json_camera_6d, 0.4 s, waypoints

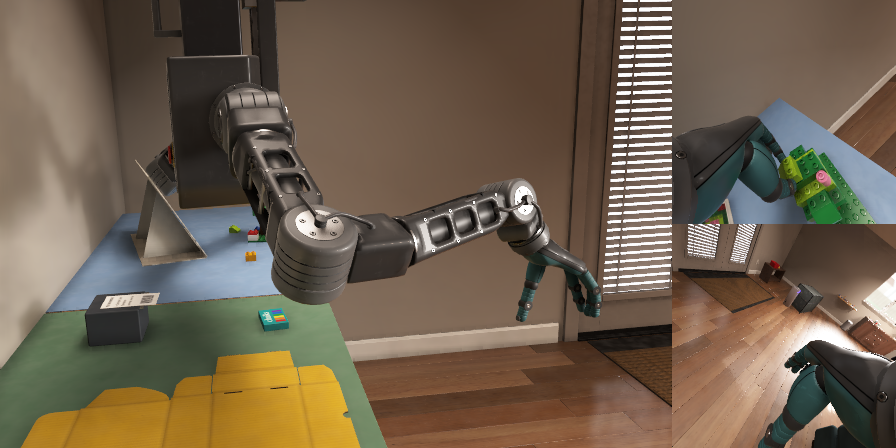R 366 145 1092, 3 97 23, 97 -9 24, 96, tips 15 -12 123, 21 106 124, 4 106 125, -13 107 122. L -261 -119 2181, 4 97 25, -5 25 -97, 15, tips 14 -27 124, 15 -69 125, 7 -45 63, -11 -44 56. Base. Camera 1334, -3 -97 -23
{"right": {"position": [0.366, 0.145, 1.092], "rotation": [-0.252, -0.219, 0.943, 0.967, -0.087, 0.238], "gripper": 0.096, "thumb": [0.015, -0.012, 0.123], "index": [0.021, 0.106, 0.124], "middle": [0.004, 0.106, 0.125], "ring": [-0.013, 0.107, 0.122]}, "left": {"position": [-0.261, -0.119, 2.181], "rotation": [0.998, -0.023, -0.053, -0.046, 0.248, -0.968], "gripper": 0.015, "thumb": [0.014, -0.027, 0.124], "index": [0.015, -0.069, 0.125], "middle": [0.007, -0.045, 0.063], "ring": [-0.011, -0.044, 0.056]}, "base": [0.000, 0.000, 0.000]}

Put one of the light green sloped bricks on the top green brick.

{"right": {"position": [0.365, 0.145, 1.092], "rotation": [-0.251, -0.219, 0.943, 0.967, -0.086, 0.238], "gripper": 0.096, "thumb": [0.015, -0.012, 0.123], "index": [0.021, 0.106, 0.124], "middle": [0.004, 0.106, 0.125], "ring": [-0.013, 0.107, 0.122]}, "left": {"position": [-0.262, -0.114, 2.183], "rotation": [0.998, -0.023, -0.053, -0.046, 0.248, -0.968], "gripper": 0.000, "thumb": [0.016, -0.046, 0.118], "index": [0.018, -0.049, 0.119], "middle": [0.007, -0.045, 0.063], "ring": [-0.011, -0.044, 0.056]}, "base": [0.000, 0.000, 0.000]}
